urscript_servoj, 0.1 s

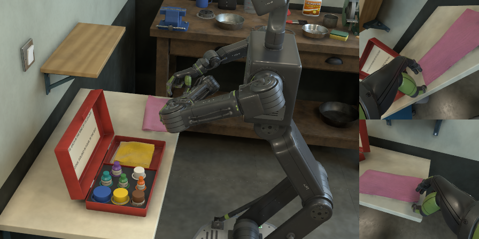R joints -43 66 15 125 -130 23 -135, 375 -310 876, 20 46 -86, 98 -10 18, 39, tips 15 20 124, 24 74 126, 6 74 125, -10 40 66, -21 39 60. L joints 66 -1 -100 110 22 -114 101, 368 -66 880, 17 17 -97, -98 0 -17, 42, tips 15 -19 124, 23 -75 125, 6 -76 125, -10 -40 66, -21 -39 60. Torso joints 439. Base. Camera 210 1626 1965, 6 -84 -53, -99 -10 5
servoj([-0.7421, 1.1571, 0.2692, 2.1772, -2.2643, 0.4061, -2.3517]) # right
rq_move(152) # right
set_thumb([0.015, 0.020, 0.124]) # right
set_index([0.024, 0.074, 0.126]) # right
set_middle([0.006, 0.074, 0.125]) # right
set_ring([-0.010, 0.040, 0.066]) # right
set_little([-0.021, 0.039, 0.060]) # right
servoj([1.1538, -0.0171, -1.7515, 1.9162, 0.3777, -1.9849, 1.7707]) # left
rq_move(144) # left
set_thumb([0.015, -0.019, 0.124]) # left
set_index([0.023, -0.075, 0.125]) # left
set_middle([0.006, -0.076, 0.125]) # left
set_ring([-0.010, -0.040, 0.066]) # left
set_little([-0.021, -0.039, 0.060]) # left
set_torso([0.439])
set_base([0.000, 0.000, 0.0000])

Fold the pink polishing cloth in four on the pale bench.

servoj([-0.7640, 1.1161, 0.3373, 2.2229, -2.2943, 0.4837, -2.3196]) # right
rq_move(144) # right
set_thumb([0.015, 0.019, 0.124]) # right
set_middle([0.006, 0.075, 0.125]) # right
servoj([1.1925, -0.0158, -1.7500, 1.9488, 0.4238, -2.0034, 1.7933]) # left
set_little([-0.021, -0.039, 0.059]) # left
set_base([0.000, 0.000, 0.0002])
